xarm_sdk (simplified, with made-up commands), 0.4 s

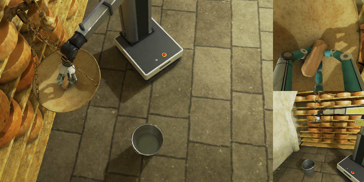R 343 -886 1070, 4 -46 -88, -75 -60 28, 36, tips 0 -32 146, 20 16 145, -17 12 144. Camera 1155 -863 2384, -35 20 -92, 60 80 -5
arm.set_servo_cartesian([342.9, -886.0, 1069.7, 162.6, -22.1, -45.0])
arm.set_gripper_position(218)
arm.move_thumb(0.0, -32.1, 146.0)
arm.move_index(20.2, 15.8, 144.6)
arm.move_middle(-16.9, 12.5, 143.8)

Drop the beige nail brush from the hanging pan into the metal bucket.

arm.set_servo_cartesian([342.9, -885.5, 1072.2, 161.7, -23.0, -44.7])
arm.set_gripper_position(130)
arm.move_thumb(0.0, -13.9, 139.8)
arm.move_index(12.5, -3.7, 137.6)
arm.move_middle(-14.7, 3.6, 141.0)
